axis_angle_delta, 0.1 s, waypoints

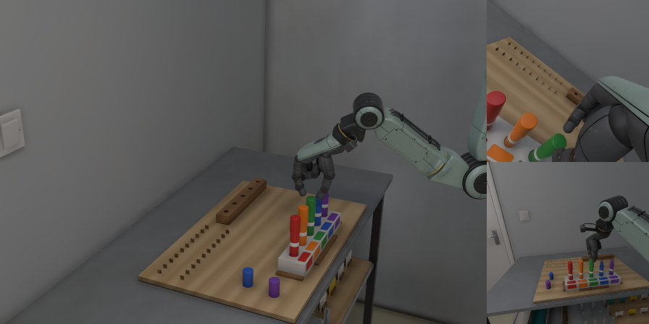R 452 263 177, 0 0 -100, 98 20 0, 15, tips 20 33 149, 20 80 150, 8 54 76, -14 51 68. Base. Camera -293 1582 899, 54 -74 -39, -81 -59 0

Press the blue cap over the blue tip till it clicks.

position: 0.2 1.3 1.9; rotation: -0.56 0.83 -0.08 0.1; gripper: 2.1; thumb: 0.0 -0.4 0.0; index: -0.1 0.5 0.0; middle: 0.0 -0.1 0.3; ring: 0.0 -0.3 0.6
base: 0.0 0.0 0.0
